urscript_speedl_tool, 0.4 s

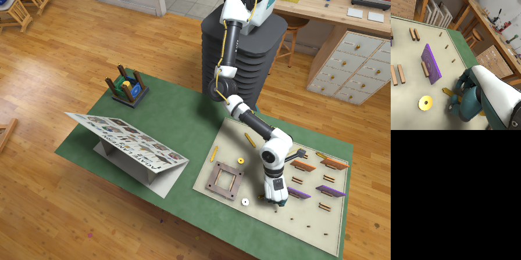R 273 794 134, 0 100 0, 23 0 -97, 8, tips 17 31 107, 18 63 108, 7 44 74, -10 40 66, -22 39 60. Base. Camera 823, -3 88 47, 100 4 0

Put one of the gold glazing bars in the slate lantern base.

speedl(in_tool([0.000, 0.001, 0.050, 0.00, 0.00, 0.04]), a=5)
rq_move(235)
set_thumb([0.000, 0.000, 0.000])
set_index([0.000, 0.000, 0.000])
set_middle([0.000, 0.000, 0.000])
set_ring([0.000, 0.000, 0.000])
set_little([0.000, 0.000, 0.000])
set_base([0.000, 0.000, 0.000])
